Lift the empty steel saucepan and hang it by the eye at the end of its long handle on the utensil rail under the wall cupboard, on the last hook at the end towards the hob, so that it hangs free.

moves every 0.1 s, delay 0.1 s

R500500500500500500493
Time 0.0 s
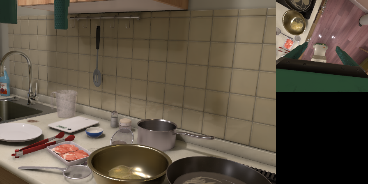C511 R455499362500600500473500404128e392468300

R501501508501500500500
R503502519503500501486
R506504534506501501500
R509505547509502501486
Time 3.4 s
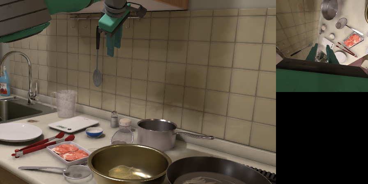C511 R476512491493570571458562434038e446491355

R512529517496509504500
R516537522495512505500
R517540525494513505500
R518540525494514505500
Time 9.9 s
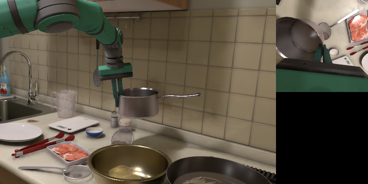C511 R479569514511597523403516480007e447485408

R468480474499483497500e502495462
R472480474500483497500e503503462
R475480475500483497500e503506464
R478480476500483497500e500501467
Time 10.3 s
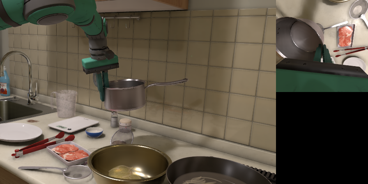C511 R465560503510596525413520456007e448482391

R480479478500483497500e497495471
R483478479500483497500e495493473
R485478481500483497500e495494476
R488478483500483497500e498503478
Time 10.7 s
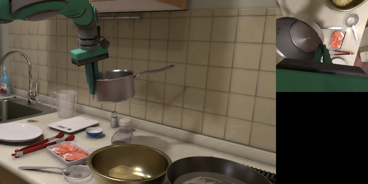C511 R457551493507596528428524435007e448481378

R490477486501483497500e501512481
R492476488501483496500e501509485
R493474491501483496500e499501490
R494473495500483497500e498496495
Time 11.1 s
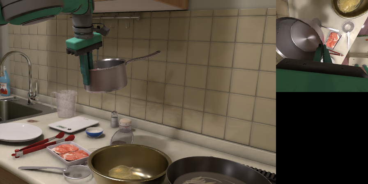C511 R453542487503595530449527418007e448483369

R495471500500484497500e498494501
R495468506501484496500e498492506
R494463513501484496500e499489514
R492461518501485497500e499488521
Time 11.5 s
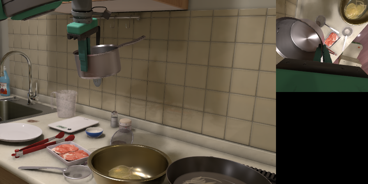C511 R450528487500595530473529408007e447481370

R492465521501488497500e498487523
R492472520501492498500e501496523
R493480517501495499500e504506521
R495486512502497499500e503506514
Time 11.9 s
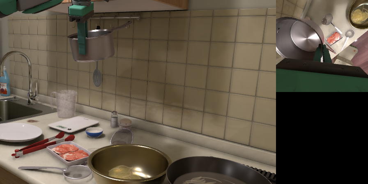C511 R446515496497595530489530405007e446477381

R497492507
hold
hold
hold
hold
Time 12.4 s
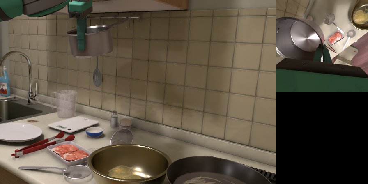C511 R445512498497595531491530405007e447478386

R498499508
R496499517501500500500
R496499522
R499499522501500500500
R501501518
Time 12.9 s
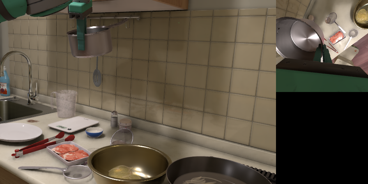C511 R444512504497595530491530405007e447477391

R503504511
R502505504
R500506500
R499508498
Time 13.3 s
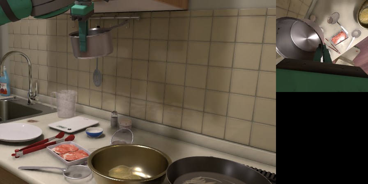C511 R444514510497595531491530405007e447478396

R499509499
R499508499
R499507499
hold
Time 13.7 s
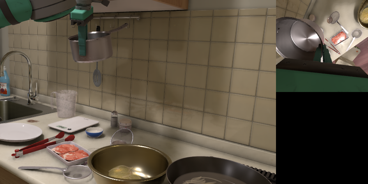C511 R444518509497595530491530405007e447480395

hold
hold
hold
R503509503504500498500
R506520508507500496500
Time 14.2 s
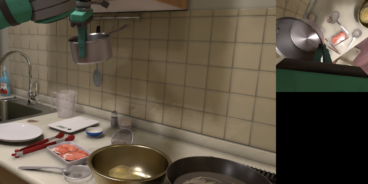C511 R444519509497595530491530405007e448481395

R511530513510500493500
R513536518513501491500
R517539522514500490500
R518538524514500490500
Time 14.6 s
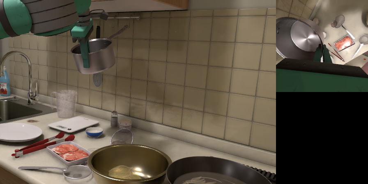C511 R448532514506590543494543410007e451489390

R520536527514500490500
R521534528514500490500
R523532530514500490500
R524529531514500490500
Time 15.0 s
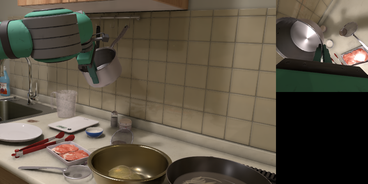C511 R456548526518578560501561421007e453504387

R525526533514500490500
R526524534514501490500
R527522536514501490500
R528519537514501490500
